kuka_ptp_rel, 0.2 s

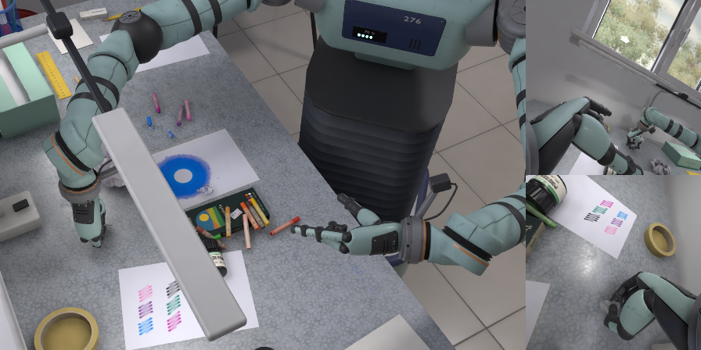R joints 83 63 -50 57 112 -104 33, 649 -398 12, -50 -9 -86, 85 15 -51, 0, tips 13 34 89, 16 44 91, 5 37 55. L joints 84 36 -34 68 140 -58 30, 660 -28 216, -44 -87 -24, -86 48 -16, 61, tips 13 11 103, 13 -89 104, 5 -37 62. Torso joints 92. Camera 1223 18 963, -62 -15 -77, -28 96 4

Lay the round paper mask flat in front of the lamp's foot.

R: PTP_REL {A1 -1.73, A2 1.54, A3 1.12, A4 3.41, A5 -1.82, A6 3.70, A7 -0.23}
R: GRIP(18.0)
R: SET_thumb({thumb_x -1.0, thumb_y -14.0, thumb_z 2.5})
R: SET_index({index_x -2.8, index_y 13.9, index_z 2.3})
R: SET_middle({middle_x 0.0, middle_y 0.8, middle_z 2.1})
L: GRIP(61.0)
